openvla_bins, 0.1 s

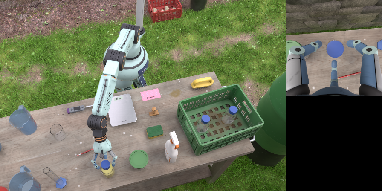R -198 354 1327, 9 89 44, -92 -9 37, 73, tips 0 -44 146, 39 23 147, -39 22 147. Camera 1447, -1 -54 -84

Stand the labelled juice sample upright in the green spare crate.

128 128 128 128 128 128 117 128 129 128 126 127 128 130 127 128
